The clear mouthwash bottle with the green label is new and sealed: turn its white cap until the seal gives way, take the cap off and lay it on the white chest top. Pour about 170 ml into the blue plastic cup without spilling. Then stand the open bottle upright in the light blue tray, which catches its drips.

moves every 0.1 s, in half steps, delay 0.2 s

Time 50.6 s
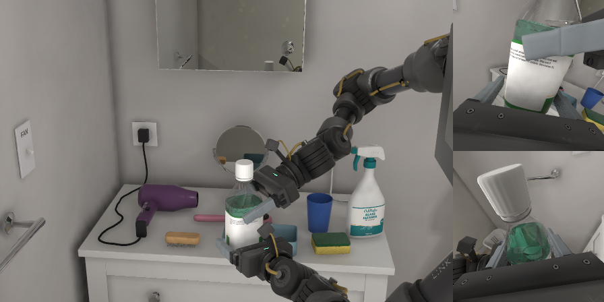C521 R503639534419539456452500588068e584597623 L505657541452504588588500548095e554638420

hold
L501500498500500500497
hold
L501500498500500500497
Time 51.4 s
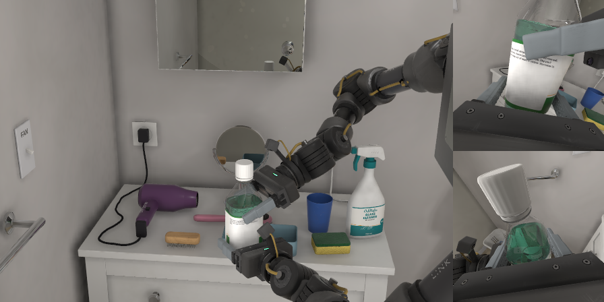C521 R503639534419539456452500588068e584597623 L506657540452504588588500548083e553638420

L500500500
L501500498500500500497
hold
L501498498500500500497
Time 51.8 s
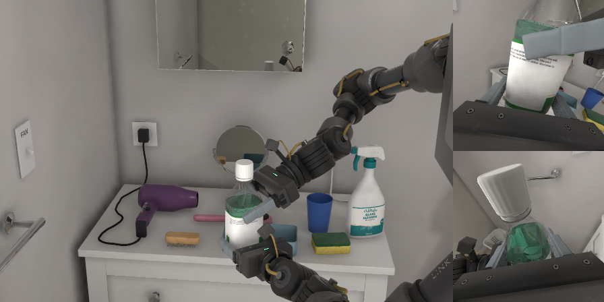C521 R503639534419539456452500588068e584597623 L506657541452503588588500548080e553638420

hold
L500498500500500500497
hold
hold
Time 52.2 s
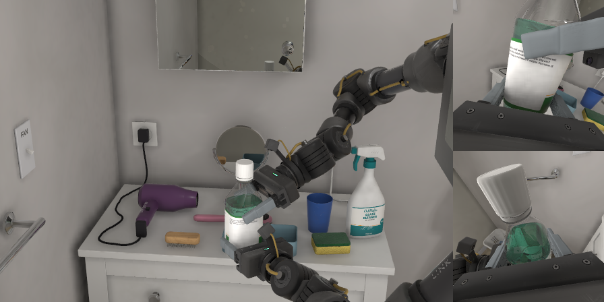C521 R503639534419539456452500588068e584597623 L506657540452504588588500548075e553638420

hold
R503500500500500500526
hold
hold
